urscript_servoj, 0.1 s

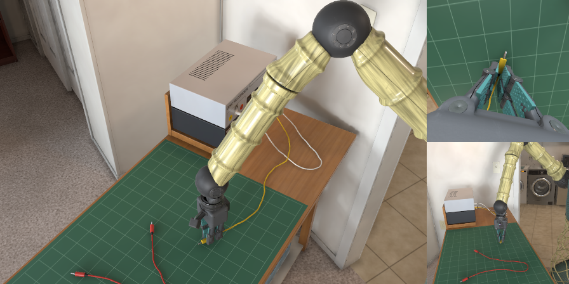R joints 133 9 11 106 -28 -31 -16, 727 -191 36, 0 0 -100, 67 -74 0, 10. Torso joints 590. Camera 599 560 1105, 12 -73 -68, -99 -16 0
servoj([2.3222, 0.1538, 0.1918, 1.8519, -0.4949, -0.5405, -0.2821])
rq_move(231)
set_torso([0.590])

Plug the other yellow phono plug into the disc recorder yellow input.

servoj([2.3983, 0.1576, 0.1567, 1.9012, -0.4981, -0.5103, -0.2643])
rq_move(255)
